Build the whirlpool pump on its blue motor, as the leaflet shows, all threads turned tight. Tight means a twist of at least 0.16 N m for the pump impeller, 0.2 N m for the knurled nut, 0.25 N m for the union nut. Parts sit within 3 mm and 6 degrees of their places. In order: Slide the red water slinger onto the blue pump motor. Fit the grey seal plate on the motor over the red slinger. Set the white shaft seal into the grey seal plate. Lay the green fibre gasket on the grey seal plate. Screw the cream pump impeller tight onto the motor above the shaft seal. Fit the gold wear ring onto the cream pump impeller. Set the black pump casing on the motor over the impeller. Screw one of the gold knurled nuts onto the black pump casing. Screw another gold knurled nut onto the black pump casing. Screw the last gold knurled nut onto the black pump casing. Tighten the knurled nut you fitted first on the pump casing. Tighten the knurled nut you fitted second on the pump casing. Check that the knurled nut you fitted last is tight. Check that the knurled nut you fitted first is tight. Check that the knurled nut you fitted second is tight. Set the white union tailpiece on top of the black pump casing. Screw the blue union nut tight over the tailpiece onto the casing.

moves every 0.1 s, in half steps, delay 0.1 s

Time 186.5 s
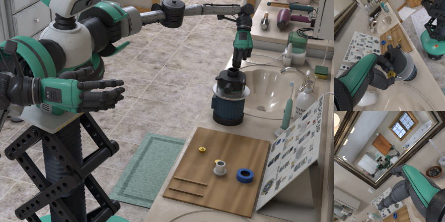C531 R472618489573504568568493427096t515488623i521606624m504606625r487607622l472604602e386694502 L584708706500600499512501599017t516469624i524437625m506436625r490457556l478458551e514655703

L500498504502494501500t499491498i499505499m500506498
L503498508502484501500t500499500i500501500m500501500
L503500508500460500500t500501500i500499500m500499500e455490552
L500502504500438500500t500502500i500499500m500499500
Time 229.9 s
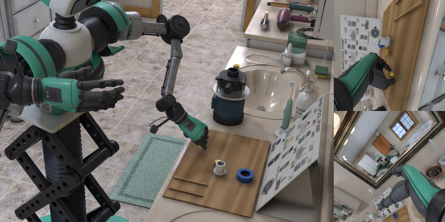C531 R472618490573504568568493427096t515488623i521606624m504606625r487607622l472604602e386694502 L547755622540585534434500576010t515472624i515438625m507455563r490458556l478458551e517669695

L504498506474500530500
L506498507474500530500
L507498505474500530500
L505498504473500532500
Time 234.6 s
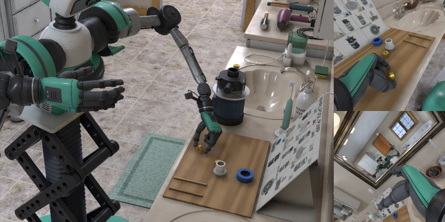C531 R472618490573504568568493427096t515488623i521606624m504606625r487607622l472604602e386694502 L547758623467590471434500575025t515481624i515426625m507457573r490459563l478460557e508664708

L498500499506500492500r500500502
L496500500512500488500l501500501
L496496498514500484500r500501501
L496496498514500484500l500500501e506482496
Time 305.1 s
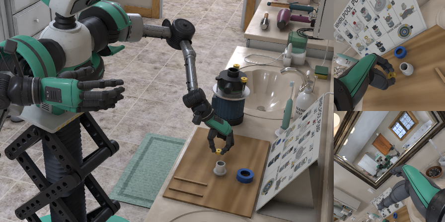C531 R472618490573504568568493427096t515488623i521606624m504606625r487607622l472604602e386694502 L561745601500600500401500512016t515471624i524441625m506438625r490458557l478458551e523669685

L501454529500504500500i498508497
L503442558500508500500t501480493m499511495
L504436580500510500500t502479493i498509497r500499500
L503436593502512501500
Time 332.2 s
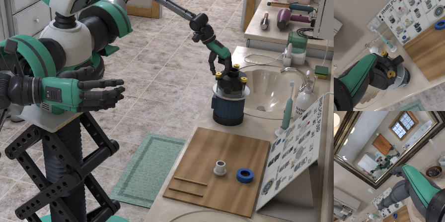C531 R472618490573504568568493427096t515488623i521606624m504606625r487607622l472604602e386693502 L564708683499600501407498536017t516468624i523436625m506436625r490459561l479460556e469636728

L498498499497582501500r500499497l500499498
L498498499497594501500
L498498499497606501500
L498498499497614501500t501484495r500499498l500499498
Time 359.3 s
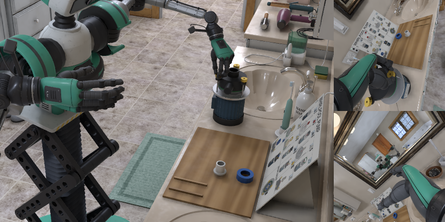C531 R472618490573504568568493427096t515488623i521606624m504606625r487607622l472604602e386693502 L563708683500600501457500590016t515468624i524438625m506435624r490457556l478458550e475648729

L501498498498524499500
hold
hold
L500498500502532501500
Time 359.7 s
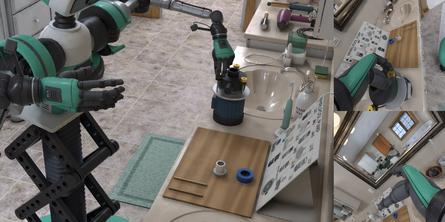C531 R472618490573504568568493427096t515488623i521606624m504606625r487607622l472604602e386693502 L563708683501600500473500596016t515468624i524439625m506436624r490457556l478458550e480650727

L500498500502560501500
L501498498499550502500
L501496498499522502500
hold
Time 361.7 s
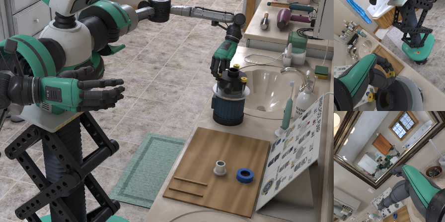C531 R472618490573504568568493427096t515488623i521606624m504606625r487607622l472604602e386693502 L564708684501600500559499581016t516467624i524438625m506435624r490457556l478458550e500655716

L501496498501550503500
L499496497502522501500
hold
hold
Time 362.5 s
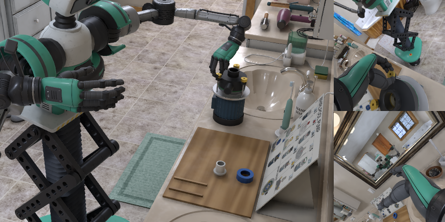C531 R472618490573504568568493427096t515488623i521606624m504606625r487607622l472604602e386693502 L564708683500600501569499573018t516469624i524438625m506435625r490457556l478458550e503656714

L496498498499400497500t501501500i500498500m500498500
L498498499499396497500t501501500i500498500m500498500e419480556
L497500501498394499500t502504499i500495500m500495500r500501501l500501501
L496500498498394499500t501505499r500501502l501503503
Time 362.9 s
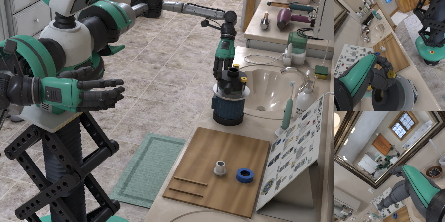C531 R472618490573504568568493427096t515488623i521606624m504606625r487607622l472604602e386694502 L564708683501600501513498599023t516472625i524435625m506433624r490457556l478458550e492653722

L496500500499394497500t500505500m500498501r500502506l500501504
L498500499499396497500t499502500i500498500r500501504l500501503
L497500501499400497500r500501506l500500506e432468516
L498500499499408497500t499499500r500501505
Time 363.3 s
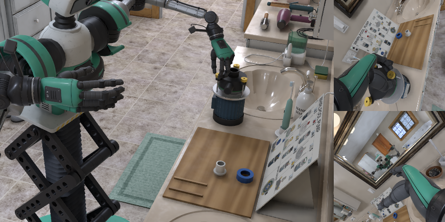C531 R472618490573504568568493427096t515488623i521606624m504606625r487607622l472604602e386694502 L563708683500600501443499582032t516477624i524431625m506430625r490459561l478460555e475648729

L496500498499414497500
L496500498501418498500
L496500498501424498500r500500501e491476496
L499498497501450498500
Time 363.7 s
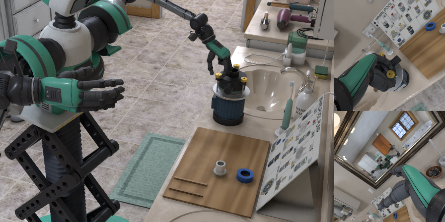C531 R472618490573504568568493427096t515488623i521606624m504606625r487607622l472604602e386694502 L563708683500600501407500536031t515476624i524430625m506430625r490460565l478461559e468639729

hold
L501498503500496500500
hold
hold
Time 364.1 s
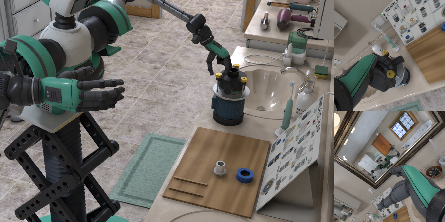C531 R472618490573504568568493427096t515488623i521606624m504606625r487607622l472604602e386694502 L563708683501600500402501521031t515476624i524430625m506430625r490460566l478461559e467639729

hold
L503500499
L504500500
L504500502
hold
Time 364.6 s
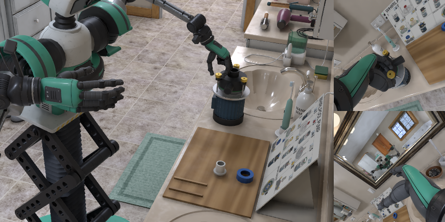C531 R472618490573504568568493427096t515488623i521606624m504606625r487607622l472604602e386694502 L563708683501600500402501521031t515476624i524430625m506430625r490460566l478461559e468639729

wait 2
Lt500496500i500505500m500505500
L500500500
Lm500505500
Lt500497500i500505500m500506500
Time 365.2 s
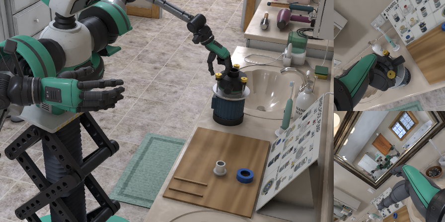C531 R472618490573504568568493427096t515488623i521606624m504606625r487607622l472604602e386694502 L563708683501600500402501521025t515473624i524434625m506433626r490460566l478461559e468639729

Lt500497500m500501499
Lt500497500i500505500m500500499
Lt500499500i499499500
Lt501490497i498506498m500508498r500500499
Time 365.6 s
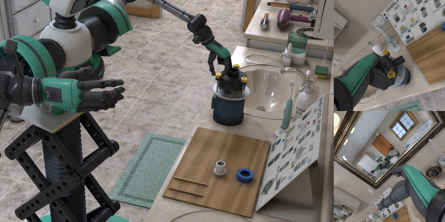C531 R472618490573504568568493427096t515488623i521606624m504606625r487607622l472604602e386694502 L563708683501600500402501521020t515471624i525437626m506434625r490460566l478461559e468639729

Lt502481494i498511496m500513496r500500497l501500497
Lt502480493i498513496m500513495
L499500502500502500500t502478491i498513495m499514494r500500497
L497500501500510500500t502475490i498514495m499515494r500500497l501499498
L497498501500526500500t502473489l501499498
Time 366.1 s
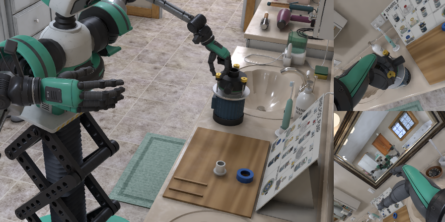C531 R472618490573504568568493427096t515488623i521606624m504606625r487607622l472604602e386694502 L564708683501600500402501522016t516469624i524438625m506436625r490460563l479460556e468639729

L499498502500544500500t502473489i497515494m500516493r500500497l500500498
L500498500498542499500i497516494l500500498
L498498499498524499500t499473488r500499497l500500498
hold
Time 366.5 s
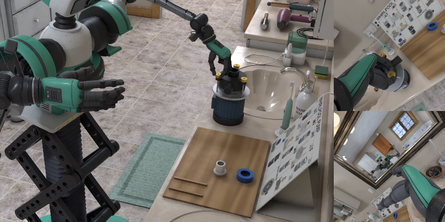C531 R472618490573504568568493427096t515488623i521606624m504606625r487607622l472604602e386694502 L564708683501600500410501544016t519468624i524438625m506438625r490460560l479460554e468640729

L498498499500502500500r500499498l500499498
hold
hold
L498500499502530501500t497473488r499499499l500499499
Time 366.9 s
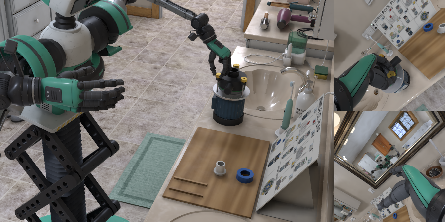C531 R472618490573504568568493427096t515488623i521606624m504606625r487607622l472604602e386694502 L564708683501600500412501547015t518468623i524438625m507437625r490459557l478459551e468640729

L498500499502554501500
L498498499500546500500
hold
hold
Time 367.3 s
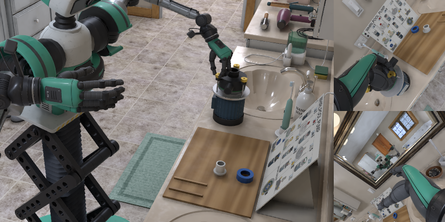C531 R472618490573504568568493427096t515488623i521606624m504606625r487607622l472604602e386694502 L564708683501600500426501568016t518468623i524438625m507438625r490458556l478458551e470644730

hold
L498500499499534502500t496472489m499514494r500499499
L498500499499562502500
L498498499500552500500
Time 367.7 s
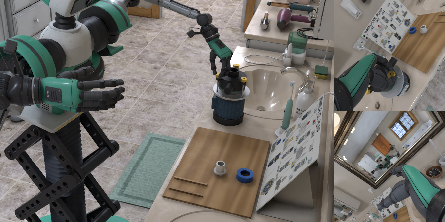C531 R472618490573504568568493427096t515488623i521606624m504606625r487607622l472604602e386694502 L564708683501600501432500573016t518468623i524438625m506437625r490458556l478458551e471645729

L498498499500522500500
hold
L498498499500502500500t495472488i497515495
hold
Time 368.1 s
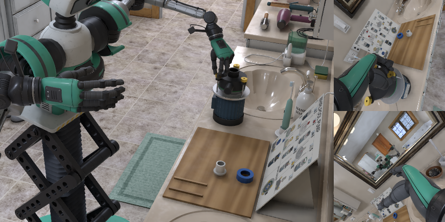C531 R472618490573504568568493427096t515488623i521606624m504606625r487607622l472604602e386694502 L563708683501600500450501586015t518468624i524439625m505438625r490457556l478458551e474647729

hold
L500500500500534500500
L500500500500562500500
L500500500500552500500t494473488i498515494
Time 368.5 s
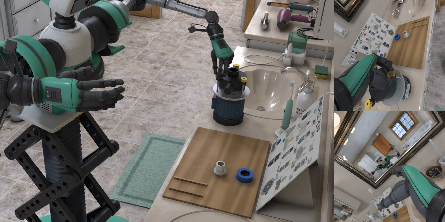C531 R472618490573504568568493427096t515488623i521606624m504606625r487607622l472604602e386694502 L563708683502600500462501593015t518468624i524438625m505438625r490457555l478458551e476648729

hold
hold
Lt492473488i497512496
L500500500502504501500
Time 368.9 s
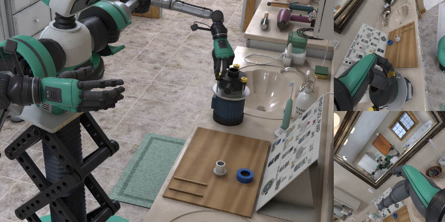C531 R472618490573504568568493427096t515488623i521606624m504606625r487607622l472604602e386694502 L563708683502600500477501597014t518468624i525440625m505438625r490457555l478458551e480650727

L500500500502522501500
L500500500502538501500
L501500498499532502500
Lt491473488i497512495
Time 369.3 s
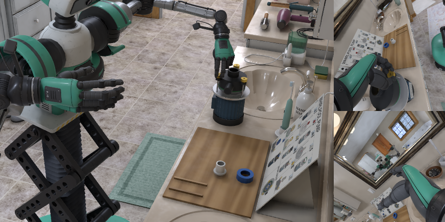C531 R472618490573504568568493427096t515488623i521606624m504606625r487607622l472604602e386694502 L563708683502600500493500600014t519468624i525440625m505438625r490457556l478458551e483651726

hold
hold
L500500500502528501500t490473487
L502498501502552501500
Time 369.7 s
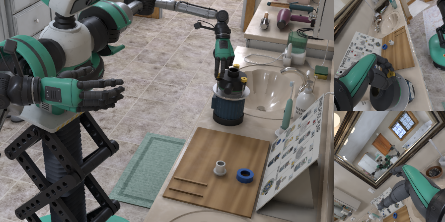C531 R472618490573504568568493427096t515488623i521606624m504606625r487607622l472604602e386694502 L563708683501600500496500600014t518468624i525440625m505437625r490457555l478458551e485651726

L503498499502544501500
L501498498500520500500
Lt489473488
hold
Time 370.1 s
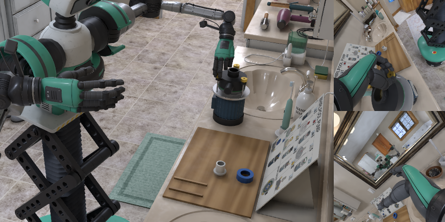C531 R472618490573504568568493427096t515488623i521606624m504606625r487607622l472604602e386694502 L563708683501600500520500598015t518468623i525439625m505437625r490457555l478458551e491653723

L501498498502506501500
L501498498502524501500
L501498498502540501500
L498498499502534501500
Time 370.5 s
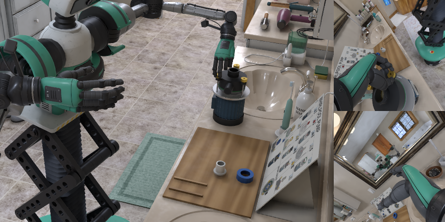C531 R472618490573504568568493427096t515488623i521606624m504606625r487607622l472604602e386694502 L564708683502600500529500596015t510468623i525439625m505438625r490457555l478458551e492653722

hold
Lt498474489i497515494
hold
Lt498480492i497512496m501510495
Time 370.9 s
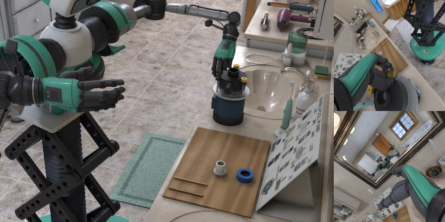C531 R472618490573504568568493427096t515488623i521606624m504606625r487607622l472604602e386694502 L564708683502600500538499592015t511468623i525438625m505438625r490457555l478458551e496654720

L496500498500496500500t499493498i499504499m500504499
L496500498500488500500t499500500i500499500m500499500
L496498500500466500500t499501500i500498500m500498500
L496500500500446500500t499501500i500498500m500497500
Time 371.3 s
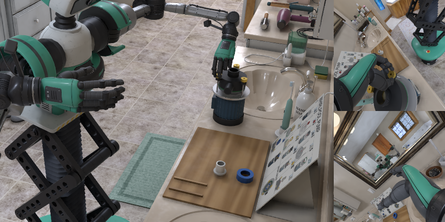C531 R472618490573504568568493427096t515488623i521606624m504606625r487607622l472604602e386694502 L564708683502600500532499595018t511470624i526437625m505438625r490457555l478458551e495654721

L497500501500434500500t500501499i500497500m500497500
L498500499498434499500t501505500i500494500m500494500r500501501l500501501e442490527
L498498499498456499500t504506500i499495500m501495500r500501502
L500498500498482499500t504504501r500500505l501502505
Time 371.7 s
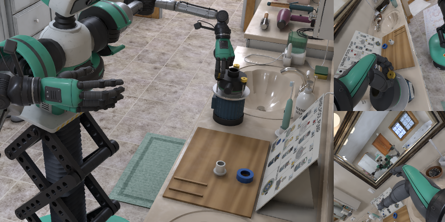C531 R472618490573504568568493427096t515488623i521606624m504606625r487607622l472604602e386694502 L563708683501600500489500599026t510474623i525433625m505432625r490458556l478458551e485651726

Li499499500r500501504l501501504
Lt502500501r500501507l501501506
Ll500501504
Lr500501504l500501504
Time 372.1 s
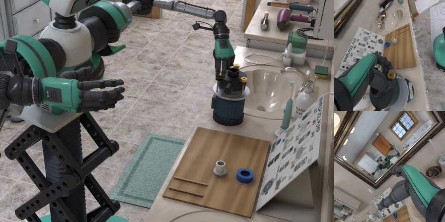C531 R472618490573504568568493427096t515488623i521606624m504606625r487607622l472604602e386694502 L564708683501600500486500599031t514477624i524431625m506431625r490459564l479460558e483651726

Lt501495500i499504500m501505500r500500502
hold
Lt500495500i500504500m500505500r500500501
Lt500496500i500504500m500506500
